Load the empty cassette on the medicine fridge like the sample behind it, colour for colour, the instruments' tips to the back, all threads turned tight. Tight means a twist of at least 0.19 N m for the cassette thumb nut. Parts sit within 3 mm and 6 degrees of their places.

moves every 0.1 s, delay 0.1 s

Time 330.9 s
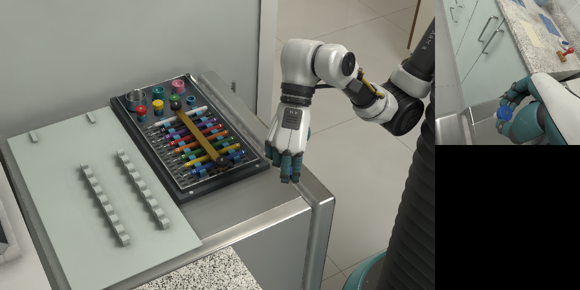C542 R532704461500600500472500404018t515530624i523564625m506563625r490540560l479540555e592705511

R474493541
R470499549t501514496r500501498l500501498
R468499551t501515496i499493498m500492497r500501498l500501498
R468498551t501517495i499492498m500491497
R468498551t501519494i499491497m500490496r500501499l500501499
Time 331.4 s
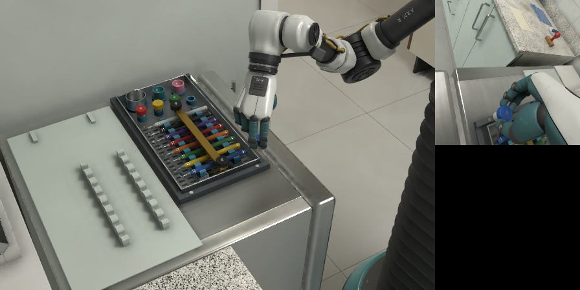C542 R515703486500600500473500404018t515530624i523564625m506563625r490541557l478541552e576692551

R468498551r499501499
R468498551
R468498551r500501499
R467498551500500501500
R466498552
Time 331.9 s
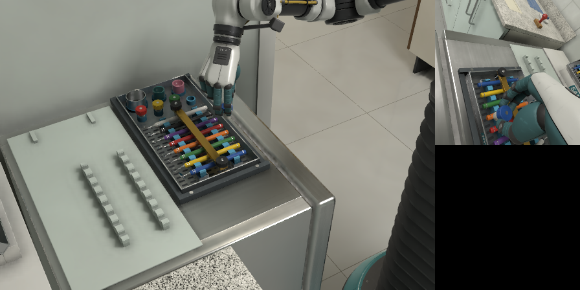C542 R497703513500600500473500404018t515530624i524563625m506563625r490543556l478542551e571671572

R467498551500500501500
R468498550
R471500547
R480511534
R488521520
